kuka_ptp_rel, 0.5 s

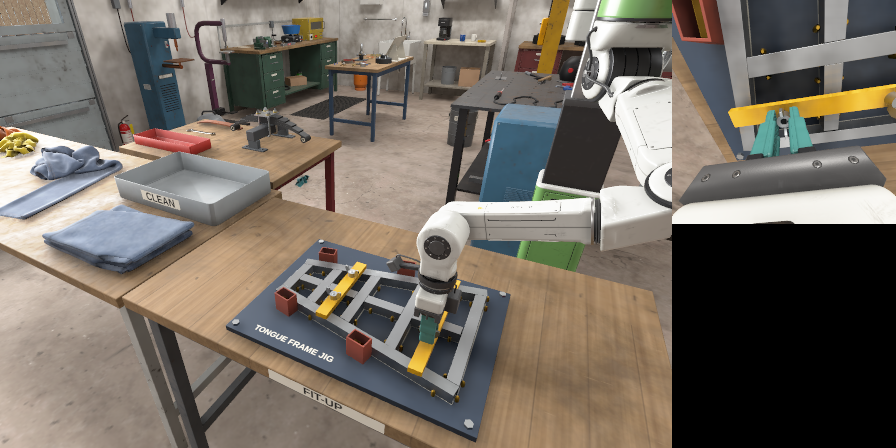R joints -22 73 111 105 113 75 -2, 771 -213 76, 0 0 -100, -100 -4 0, 18. Torso joints 540. Base. Camera 1355 -92 658, -75 -43 -50, -49 87 -1

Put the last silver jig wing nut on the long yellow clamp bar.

PTP_REL {A1 0.31, A2 0.21, A3 1.04, A4 -0.48, A5 0.08, A6 -1.15, A7 4.53}
GRIP(0.0)
